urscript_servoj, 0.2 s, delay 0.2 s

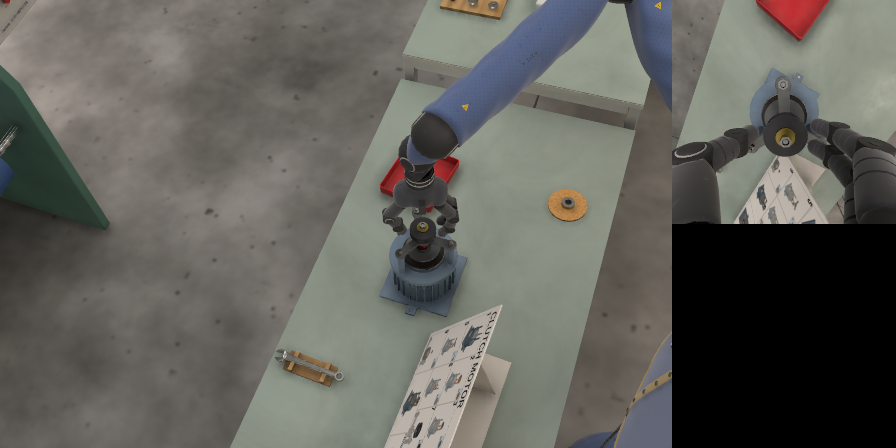R joints 128 24 -126 111 -61 26 -43, 714 -90 235, -1 0 -100, -82 -58 1, 66, tips 0 -45 176, 15 44 178, -15 43 178. Torso joints 625. Base. Camera 239 701 1700, 37 -40 -84, -83 -54 -11
servoj([2.2352, 0.4123, -2.1951, 1.9303, -1.0658, 0.4557, -0.7461])
rq_move(145)
set_thumb([0.000, -0.045, 0.176])
set_index([0.015, 0.044, 0.178])
set_middle([-0.015, 0.043, 0.178])
set_torso([0.625])
set_base([0.000, 0.000, 0.0000])

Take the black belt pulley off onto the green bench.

servoj([2.2343, 0.4120, -2.1944, 1.9310, -1.0645, 0.4527, -0.7446])
rq_move(158)
set_thumb([0.000, -0.041, 0.176])
set_index([0.015, 0.039, 0.178])
set_middle([-0.015, 0.039, 0.178])
set_base([0.000, 0.000, 0.0001])
